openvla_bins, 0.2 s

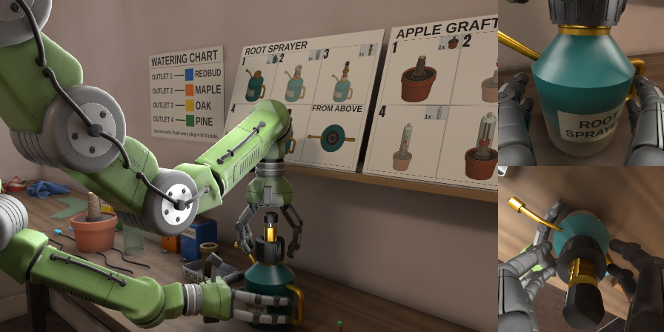R 42 166 888, 0 99 14, 99 2 -15, 72, tips 19 -44 146, 18 44 146, -18 44 146, -18 -44 146. L 40 267 901, 93 5 37, 36 14 -92, 126, tips 18 74 147, 18 -74 146, -18 -74 146, -18 74 147. Base. Camera 455, 0 -99 -15

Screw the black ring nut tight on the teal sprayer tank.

128 122 128 128 128 128 147 128 128 128 128 128 128 128 128 128 128 128 128 128 128 128 128 128 128 255 128 128 128 128 128 128 128 128 128 128 128 128 128 128 128
